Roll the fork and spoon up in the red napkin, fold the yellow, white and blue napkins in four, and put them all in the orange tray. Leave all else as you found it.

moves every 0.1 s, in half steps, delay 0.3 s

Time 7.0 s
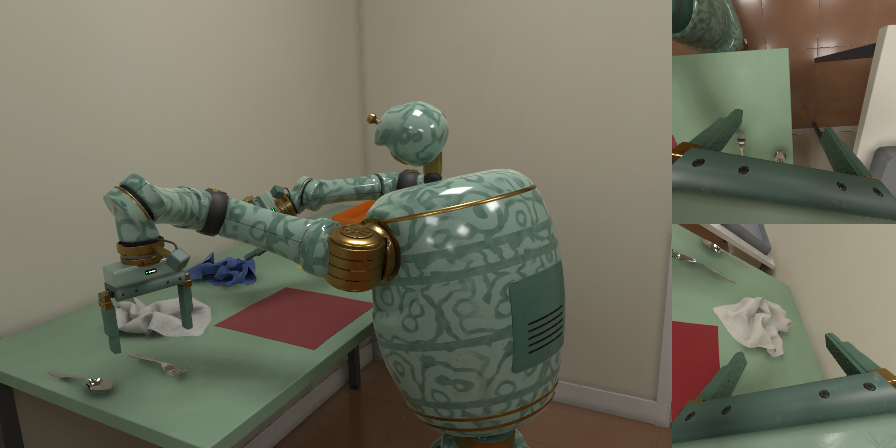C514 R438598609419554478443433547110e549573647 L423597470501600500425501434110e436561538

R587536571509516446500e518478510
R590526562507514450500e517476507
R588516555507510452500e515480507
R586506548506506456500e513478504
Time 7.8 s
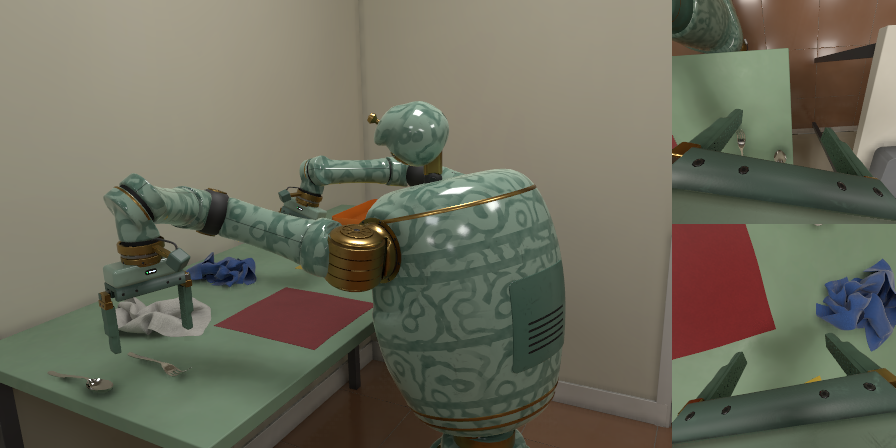C514 R470609633469595496421476556110e558565651 L423597470501600500425501434110e436561538

R553486525503498476500e512484502
R546488521502498480500e506490502
R536486518503498484500e508488500
R529490513504498489500e506494502
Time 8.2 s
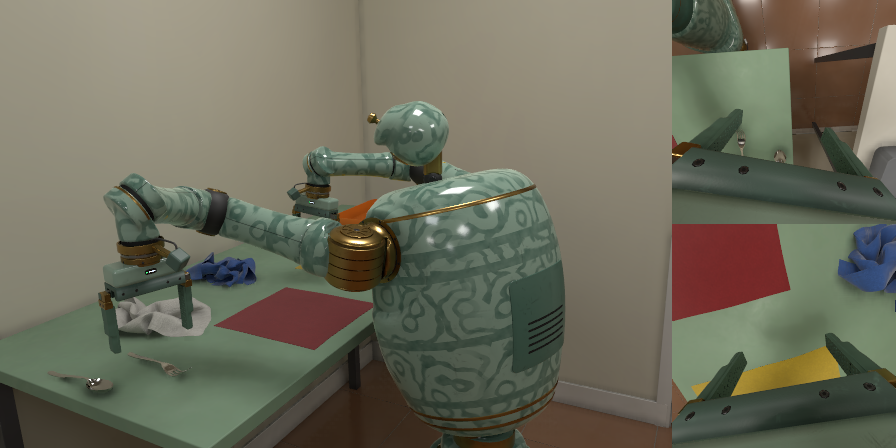C514 R483608640489599498417492555110e560563652 L423597470501600500425501434110e436561538

R522490511503498490500
R517494507
R510496503499498496500
hold
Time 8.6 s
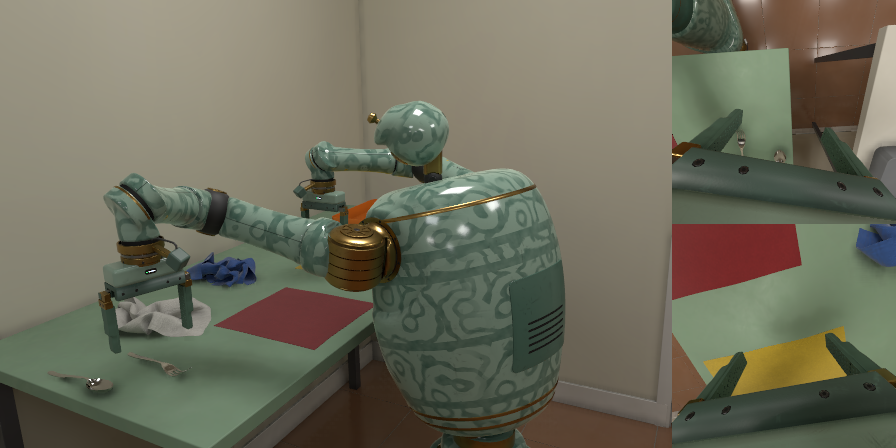C514 R489606643498600500416499554110e561561652 L423597470501600500425501434110e436561538

hold
hold
hold
hold
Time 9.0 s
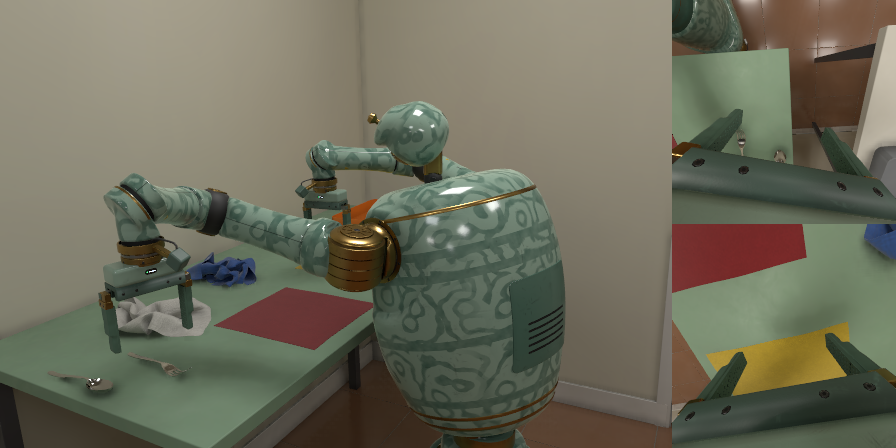C514 R490605643500600500415500553110e562561652 L423597470501600500425501434110e436561538

R501498498
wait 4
L504498495499502497500
L506496489495502494500
L509494484492504491500e494516494
L510492480489506488500e492524493
L512490474486508483500e490528491
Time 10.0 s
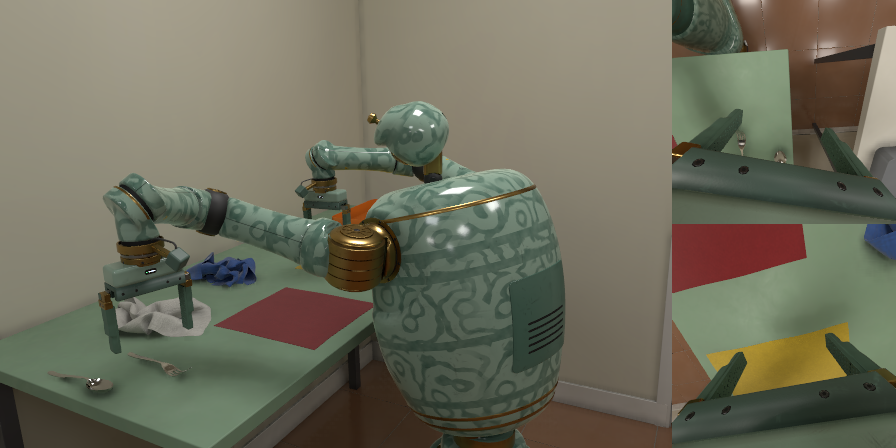C514 R490605643500600500415500553110e562560652 L423597469503600499424501435110e436561538

L518486470484508478500e489530488
L520480464481510475500e488538486
L523474461478512470500e487542481
L526466458475512465500e487546475
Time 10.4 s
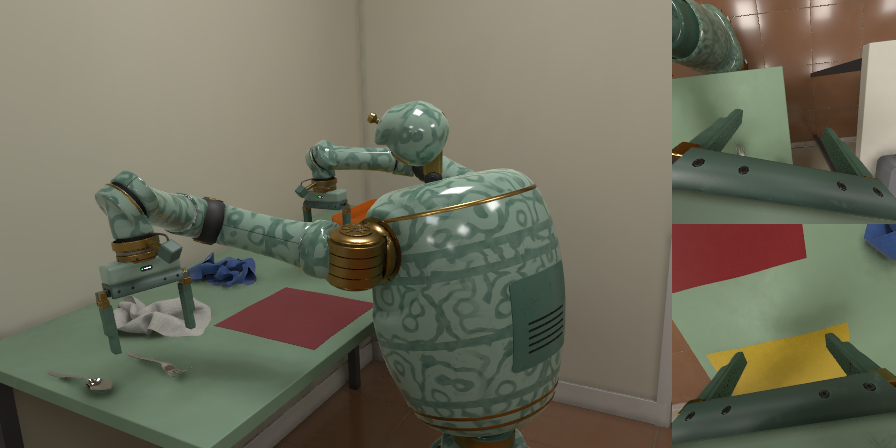C514 R490605643500600500415500553110e562560652 L426595464514598489421504439110e434567535

L526458458473510460500e488548473
L525448460473508454500e487552467
L523438465470508449500e489556463
L522428471469506444500e492560460
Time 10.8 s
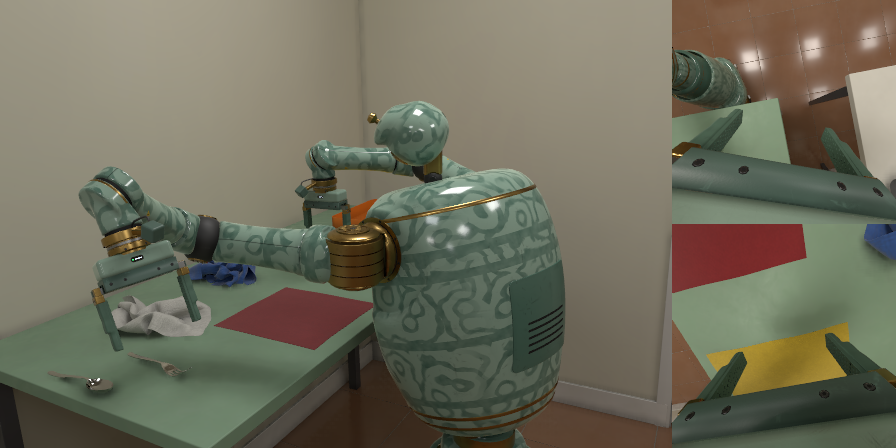C514 R490605643500600500415500553110e562560652 L431588456536589470419514444110e431576531

L519416479469502440500e494560452
L511408491466498435500e497560444
L502400507465492430500e500562439
L490400526464486428500e503558436
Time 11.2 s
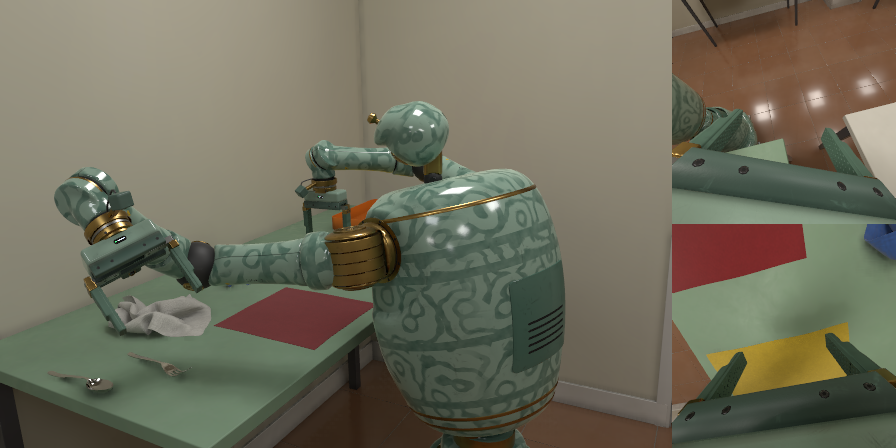C514 R490605643500600500415500553110e562560652 L435573450564560452426533442110e429587522

L477400545461478425500e507554431
L463406566457470424500e511550424
L445420588454462425500e515544419
L428444607449456427500e518538416
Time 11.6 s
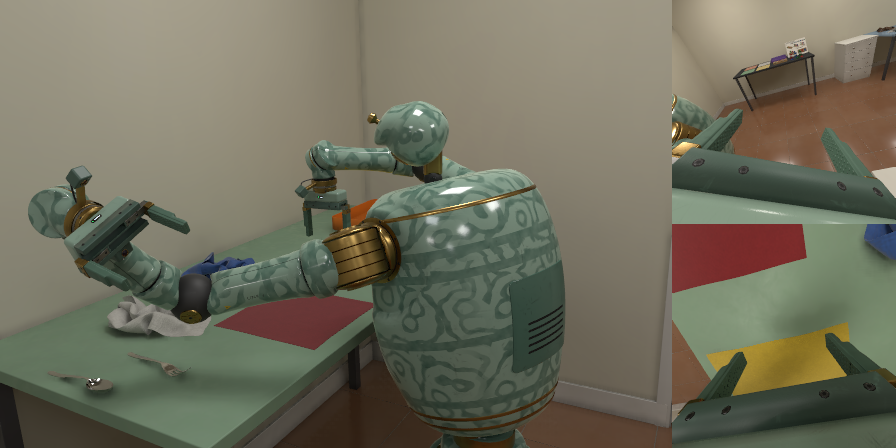C514 R490605643500600500415500553110e562560652 L432550456588498452459547422110e429599509

L413474622444448432500e521528414
L404504631436442438500e524518411
L398524644426436443500e524506409
L401534647423438451500e524494417
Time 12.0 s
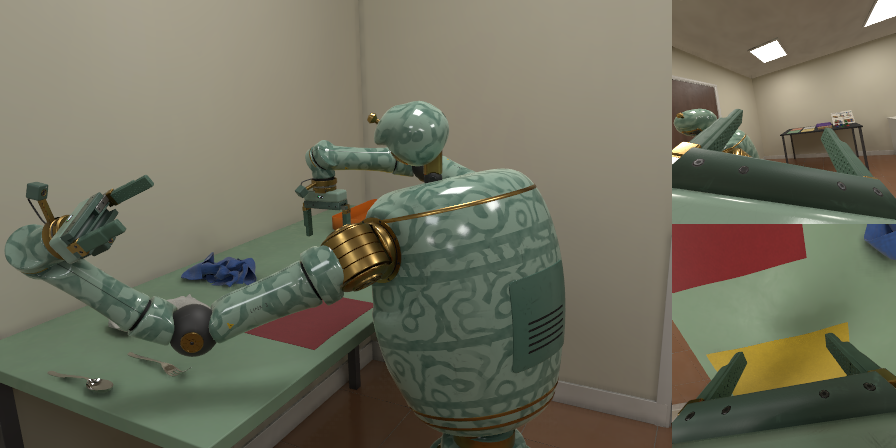C514 R490605643500600500415500553110e562560652 L418540476584448486501528404110e433607492

R502498501 L401546643424442455500e522482425
L394570630423442459500e519474433
L384604615420440462500e518468436
L385622594423442463500e516464442
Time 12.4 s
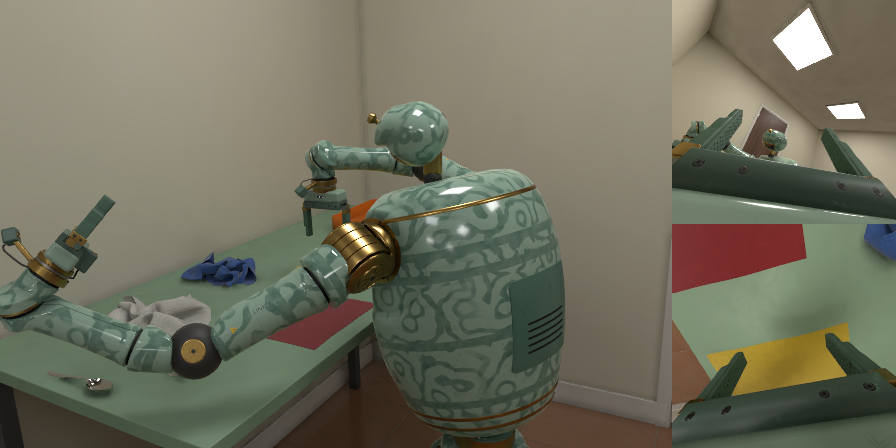C514 R490605643500600500415500553110e562560652 L397547506553432551542469415110e437606475

L404590572444456464500e513462458
L432526564472472456500e505462472
L453476563497484444500e502464480
L461462565508490433500e501464484
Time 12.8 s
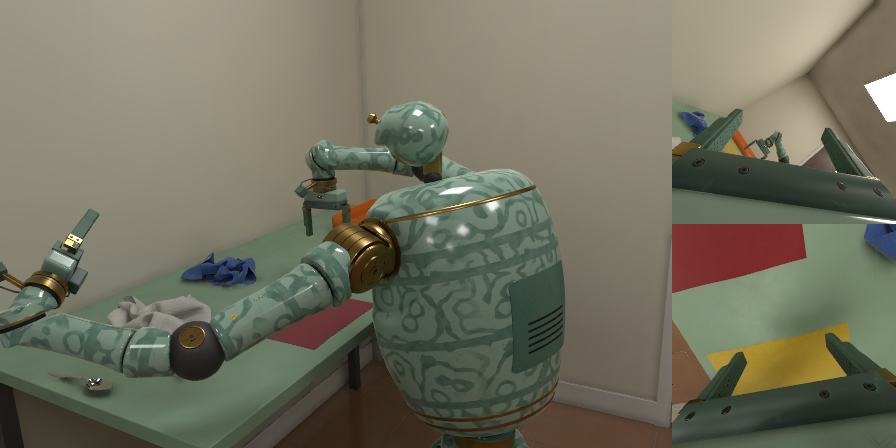C514 R490605643500600500415500553110e562560652 L373570528507463593550421465110e440599465

L462474561513492425500e500466487
L460496561512490414500e500466487
L461522557510490407500e502466488
L464552554508488400500e504466489
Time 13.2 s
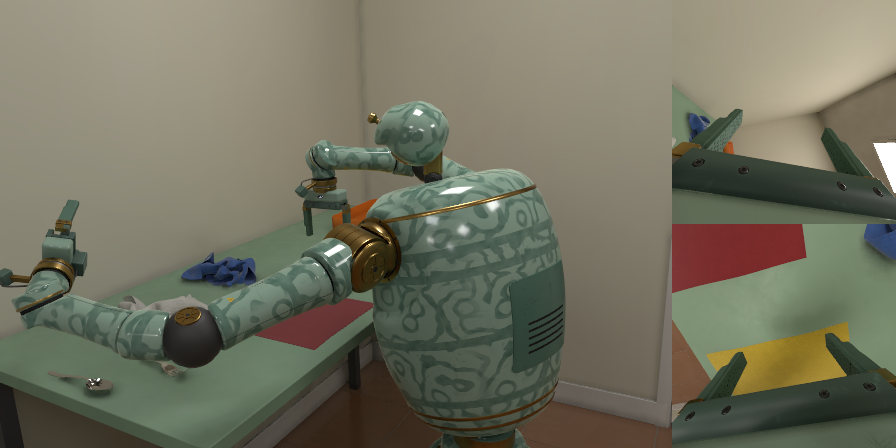C514 R490605643500600500415501553110e562560652 L365564542482462591509407463110e440592461

L471582545506484395500e500464492
L481608534506480387500e503464490
L487608515518478378500
L489582496536476373500
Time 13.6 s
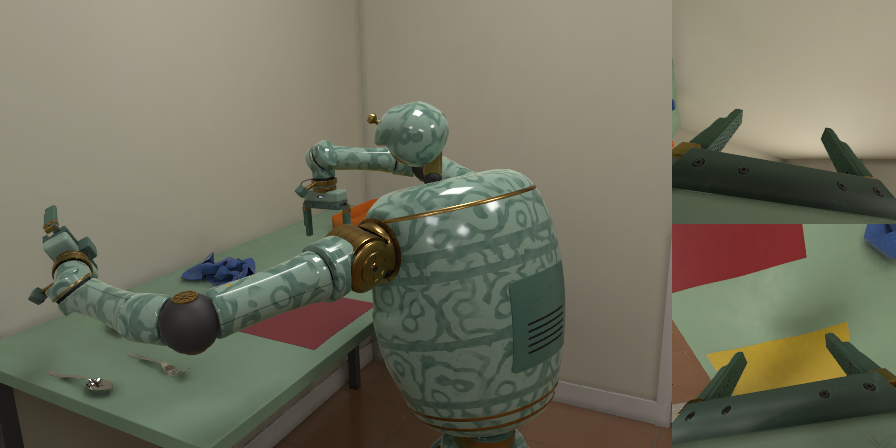C514 R490605643500600500415501553110e562560652 L358574551455478587457420458110e441585459

L490556486552474374500
L496538486555470379500
Re501500498 L500514487549466390500e499478502
L506482489538466407500e499470502
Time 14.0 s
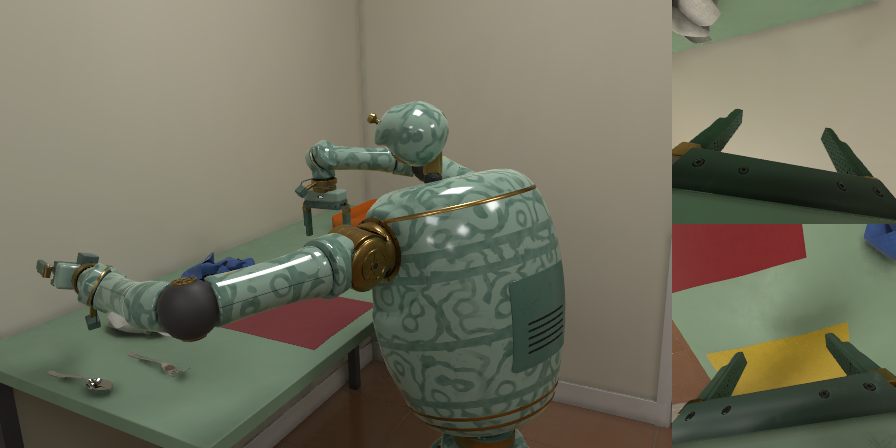C514 R490605643500600500415500553110e562560652 L355594551436513576424504435110e441579458

Re500500500 L509472484522468423500e499472504
L504486459507470439500e500486500
L494528427485474455500
L489554408473482466500
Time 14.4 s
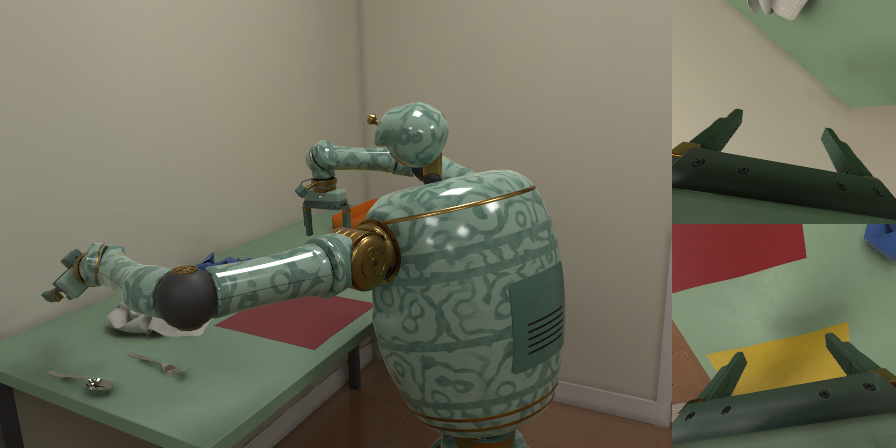C514 R490605643500600500415501553110e562561652 L355592549435535567458557429110e441575459

L495570410468490469500
Re500502500 L508570421467494466500e497526503
L519562433468500467500e495522509
L526554445470506468500e494522513
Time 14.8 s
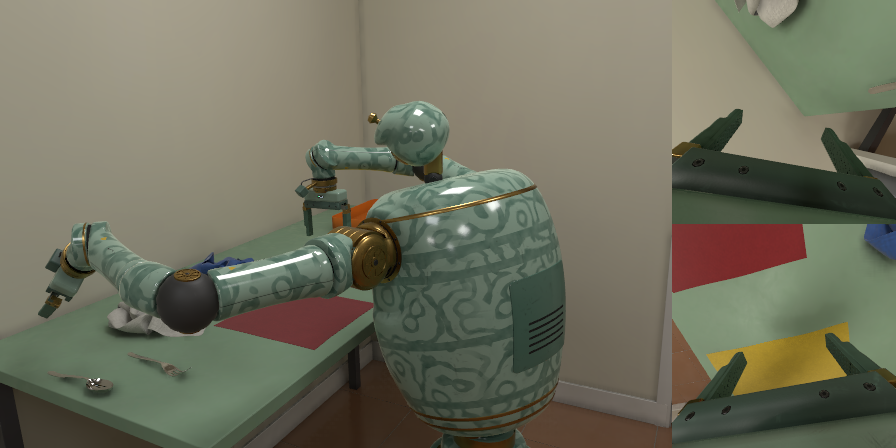C514 R490605643500600500415501553110e562560652 L354601532440562551485553417110e441579458

L531548453472510470500e491520516
L535542463473514473500
L534536471474518475500
L533526475478522476500
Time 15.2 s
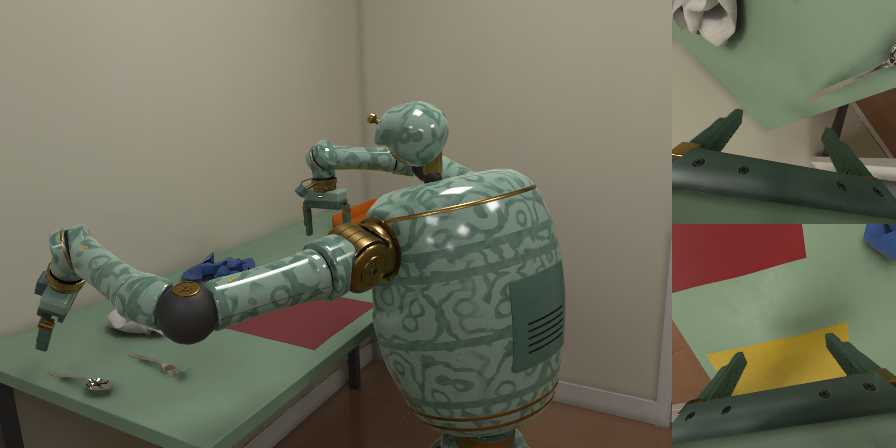C514 R490605643500600500415500553110e562560652 L360614520461585535493536407110e440583460

L532518479479522479500
L529512482479524481500
L526508485480524485500
L521502486481524488500
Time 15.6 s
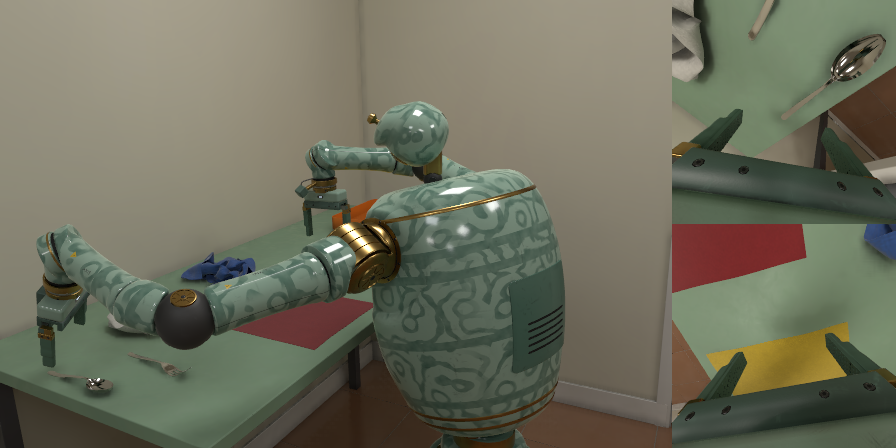C514 R490605643500600500415500553110e562560652 L365618515478594527485524404110e437587465

L517498486483524488500e488496524
L514494490485524489500
L511492491486522491500
L509490492487520494500
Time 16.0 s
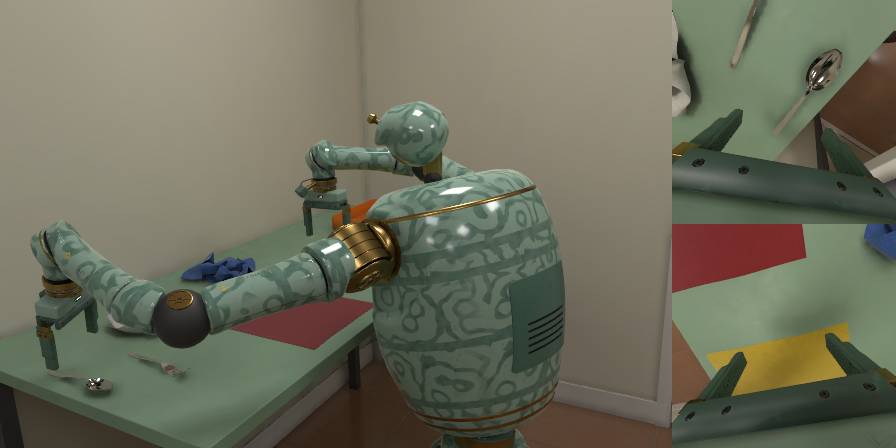C514 R490605643500600500415500553110e562560652 L370619512493599515468512406110e435588470

L505488491489518496500
L502488492490516497500
L502488492490516497500
L502490494492514500500
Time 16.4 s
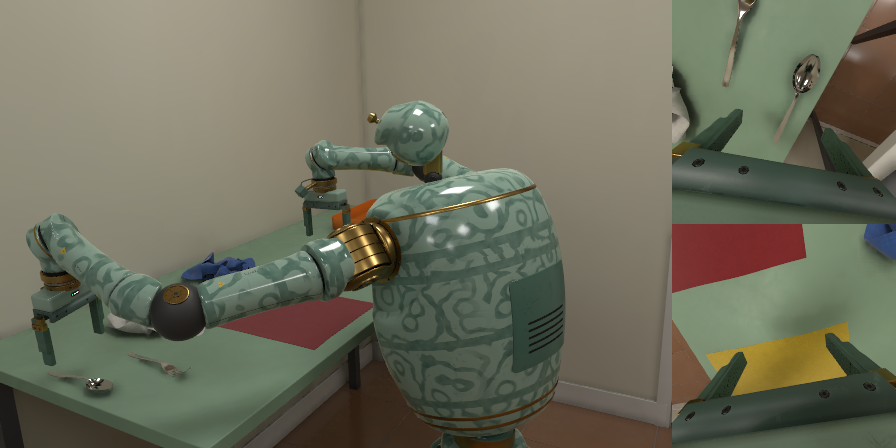C514 R490605643500600500415500553110e562560652 L371617511498600508456506410110e433587474

L501492496494510500500
L501492496494508498500
L501494496496506499500
L501494498498504499500
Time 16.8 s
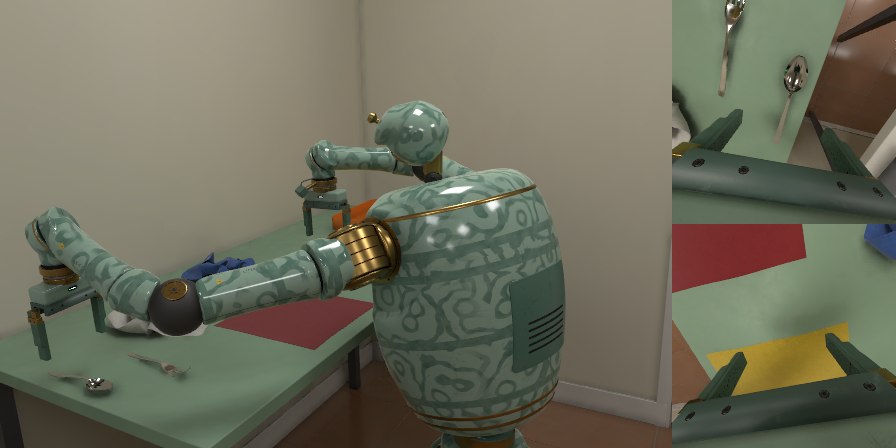C514 R490605643500600500415500553110e562560652 L371615510499600502448502415110e432586477

hold
hold
hold
hold
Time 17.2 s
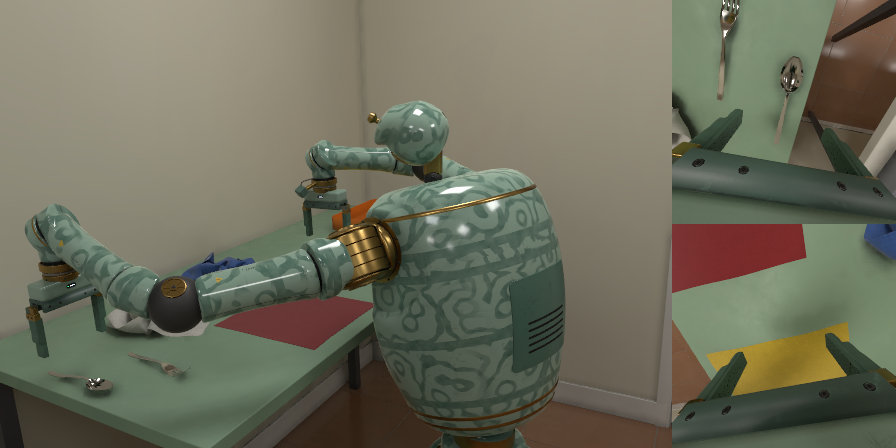C514 R490605643500600500415500553110e562560652 L371614509500600500445500417110e431585478

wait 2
L501498498
hold
L503498499
hold
L503498499500500500483
L500510500
L497528501499500502482e502508494
L495538503e502506492
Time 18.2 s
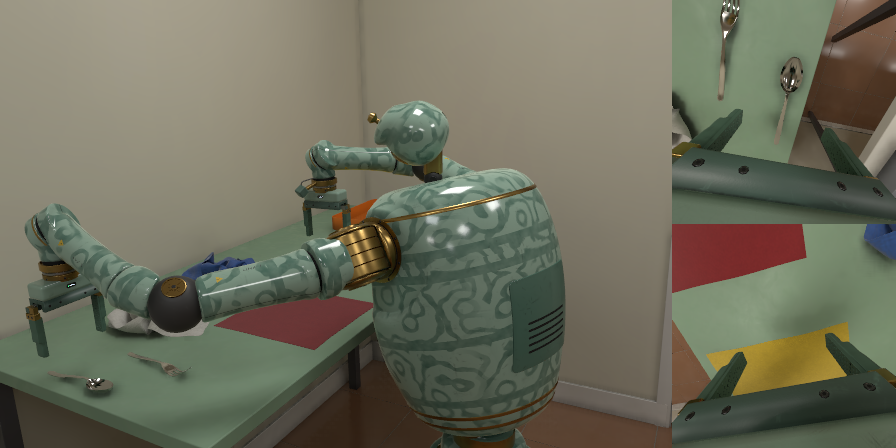C514 R490605643500600500415500553110e562560652 L372614509500600500445500416094e431585477

L495538503500498500482e503510497
L497536501
L497536501500498500483
L497530501
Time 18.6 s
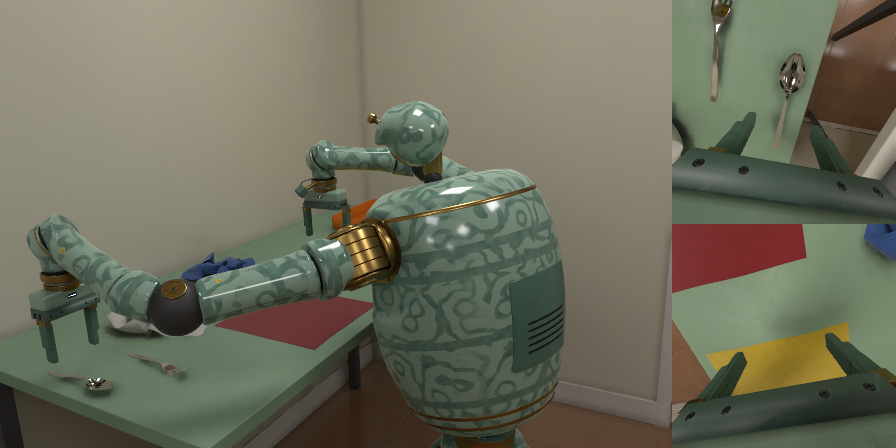C514 R490605643500600500415500553110e562560652 L371621510500600500446500416058e432587477

L500526500499500502497
L500522500
L501520498500500500497
L500520500
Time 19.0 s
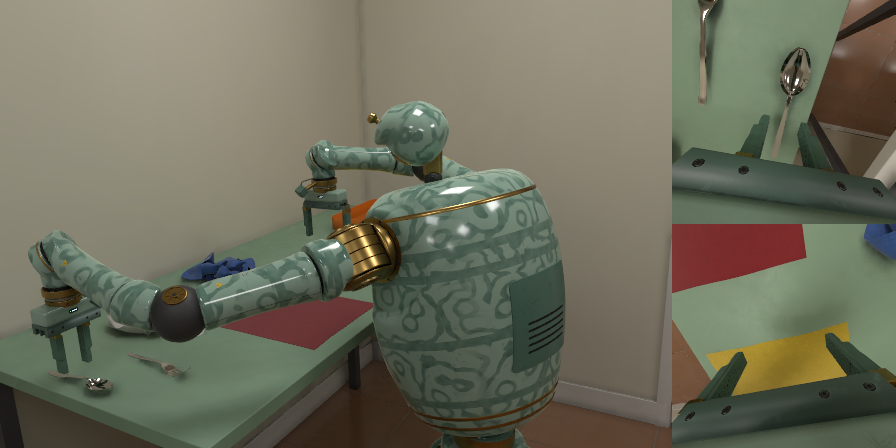C514 R490605643500600500415500553110e562560652 L370628510500600500446500416038e432590476

L500516500
L502514501
L503512499
L501508498
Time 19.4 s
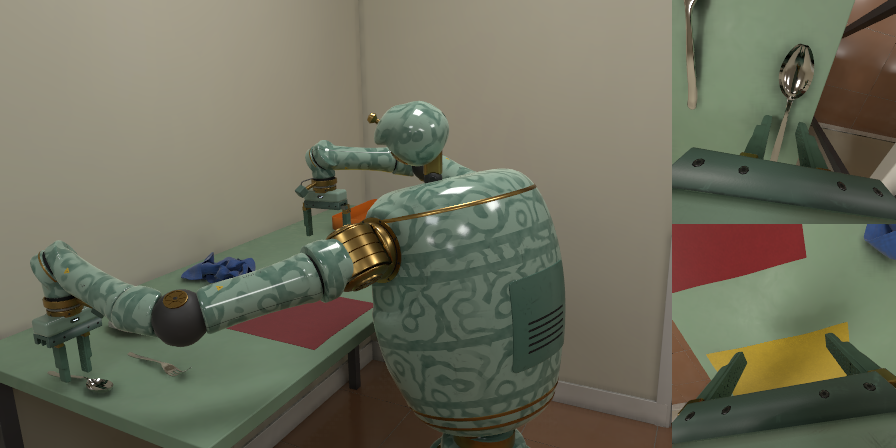C514 R490605643500600500415500553110e562560652 L370632510500600500446500416035e433591476

L501502498500500500497
hold
hold
hold
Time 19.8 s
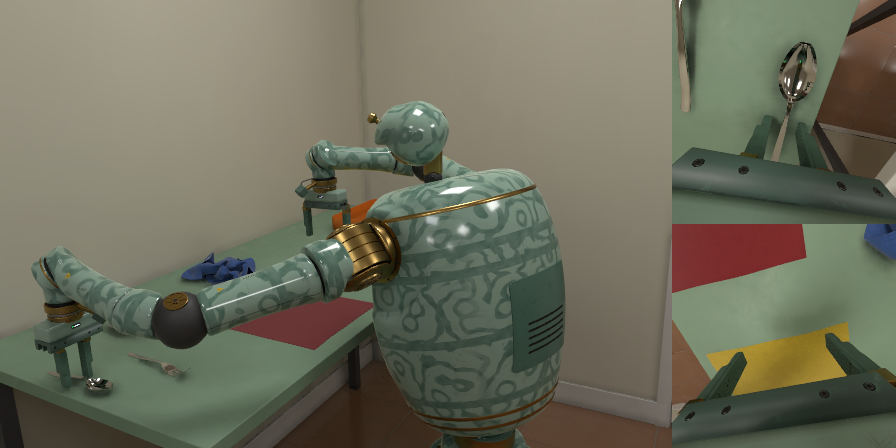C514 R490605643500600500415500553110e562560652 L370634510500600500446500416033e433592476

hold
L500498500500500500490
hold
hold
L503498499500500500489
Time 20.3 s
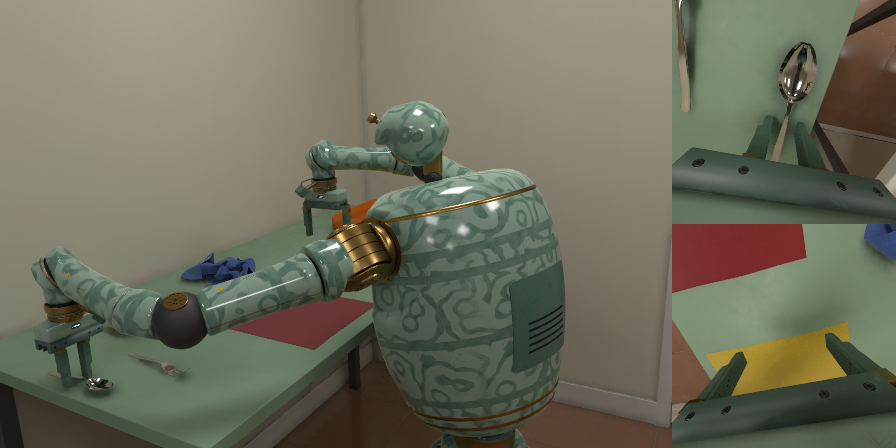C514 R490605643500600500415500553110e562560652 L370634510500600500446500416022e433592476

hold
hold
L500500500500500500490
hold
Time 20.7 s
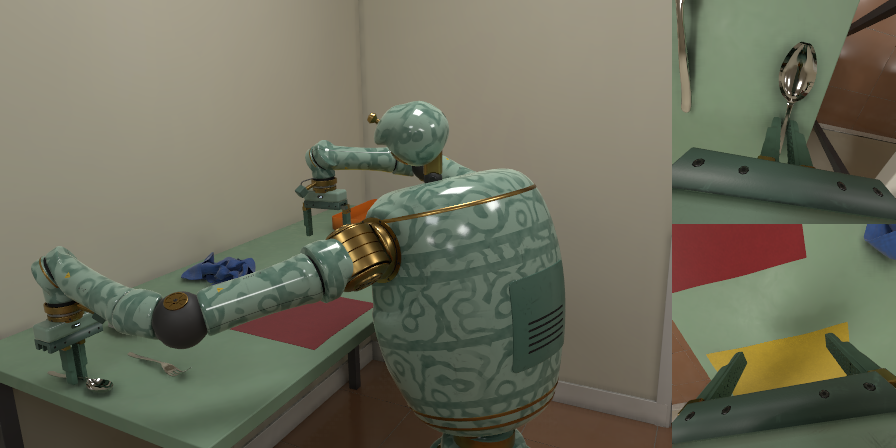C514 R490605643500600500415500553110e562560652 L370634510500600500446500416011e433592476

hold
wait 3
L502484501
L504468499500504500500
L506460500
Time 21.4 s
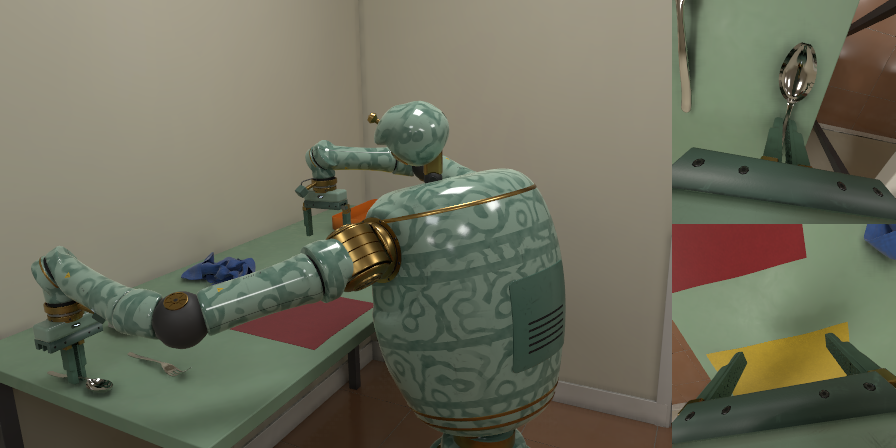C514 R490605643500600500415500553110e562560652 L370634510500600500446500416006e433592476

L508462500500504500500
L508468502500506500500
L512474502500508500500
L519480506500516500500
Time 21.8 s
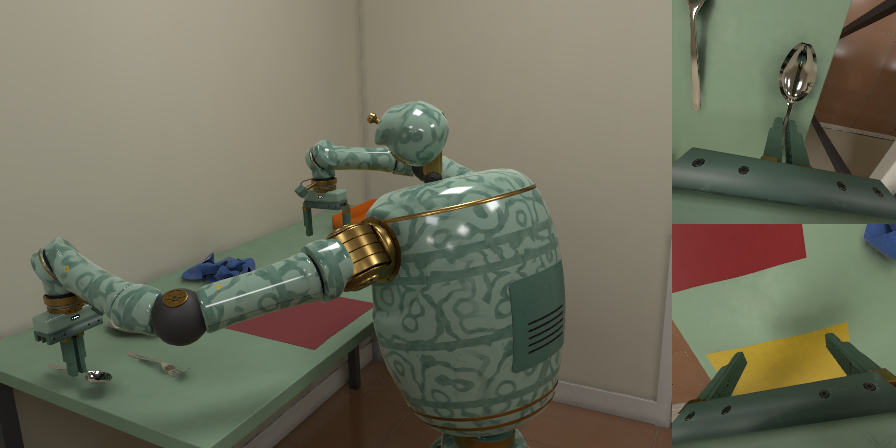C514 R490605643500600500415500553110e562560652 L371628510500600499445500417006e432589476

L530482512500526500500
L545484518500532500500
L557484526501534498500
L571486533501534498500
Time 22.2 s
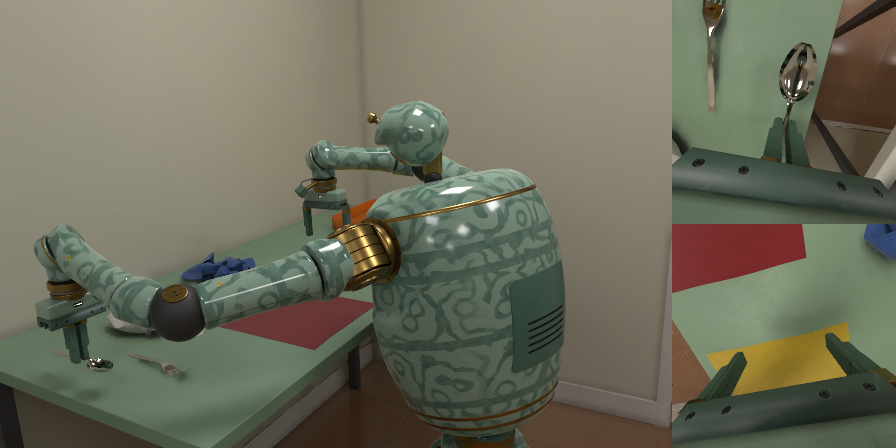C514 R490605643500600500415500553110e562560652 L374623511499600499437499422006e433587473

L580486540501534498500
L587488544501532498500
L589490549501532498500
L590492554501534498500
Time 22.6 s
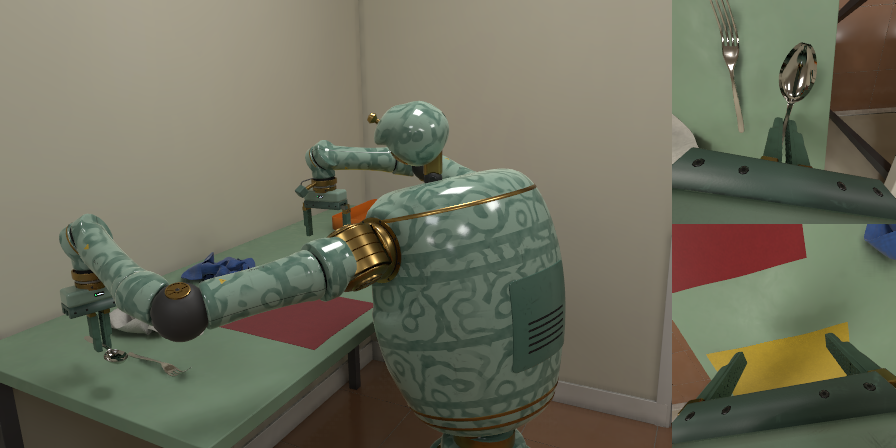C514 R490605643500600500415501553110e562560652 L386620517499600499420499440006e436584467

L588492555501534498500
L583494556501534498500
L577496556501532498500
L570500558501532498500
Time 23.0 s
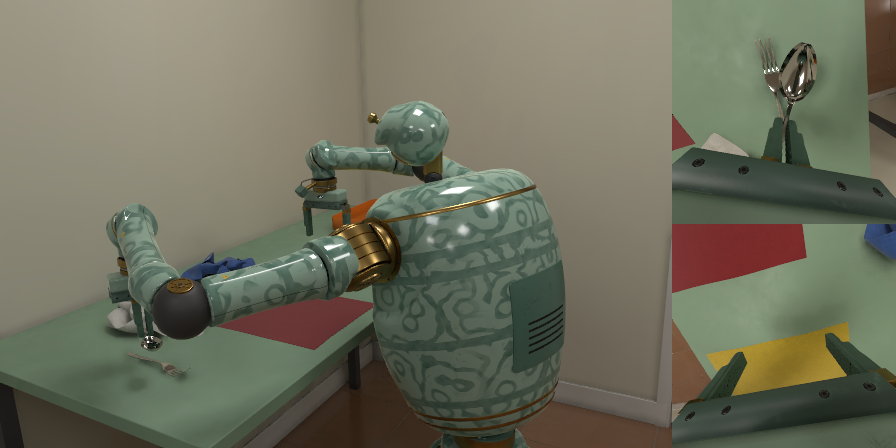C514 R490605643500600500415501553110e562560652 L405618527499600499408499461006e436583466

L569502561501530498500
L569502568501528498500e478508558
L571502573501530498500e476498564
L575504576501530498500e477496572
